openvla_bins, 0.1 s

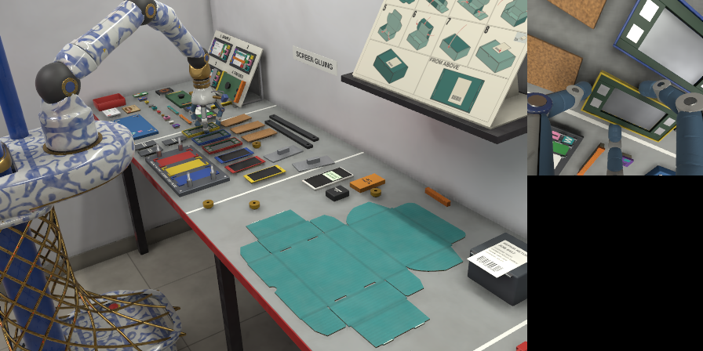R -201 -179 2058, 8 88 47, -86 30 -41, 64, tips 0 -39 147, 35 20 147, -35 20 146. Base. Camera 808, -7 -88 -47

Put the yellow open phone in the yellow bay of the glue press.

126 118 121 129 130 131 88 128 128 128 128 128 128 128 128 128 128 128 128
